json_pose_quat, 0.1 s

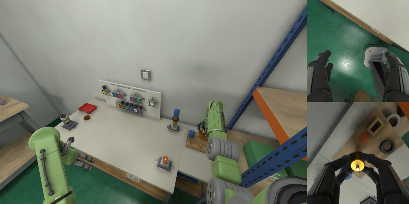R 581 -453 99, 0 0 -100, -96 -28 0, 8, tips 19 -12 146, 18 12 146, -18 14 146, -18 -14 146. L 394 354 195, 0 0 -100, 0 -100 0, 126, tips 18 74 147, 18 -74 147, -18 -74 147, -18 74 147. Base. Camera 119 -11 801, 78 -9 -62, -12 -99 0
{"right": {"position": [0.581, -0.453, 0.099], "rotation": [0.001, 0.800, -0.600, -0.002], "gripper": 0.008, "thumb": [0.019, -0.012, 0.146], "index": [0.018, 0.012, 0.146], "middle": [-0.018, 0.014, 0.146], "ring": [-0.018, -0.014, 0.146]}, "left": {"position": [0.394, 0.354, 0.195], "rotation": [0.001, -1.000, 0.000, 0.001], "gripper": 0.126, "thumb": [0.018, 0.074, 0.147], "index": [0.018, -0.074, 0.147], "middle": [-0.018, -0.074, 0.147], "ring": [-0.018, 0.074, 0.147]}, "base": [0.000, 0.000, 0.000]}

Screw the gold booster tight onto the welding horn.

{"right": {"position": [0.581, -0.453, 0.104], "gripper": 0.000, "thumb": [0.018, -0.003, 0.142], "index": [0.018, -0.001, 0.140], "middle": [-0.018, 0.000, 0.141], "ring": [-0.018, 0.000, 0.141]}, "left": {"position": [0.394, 0.353, 0.198], "rotation": [0.000, -1.000, 0.000, 0.000]}}
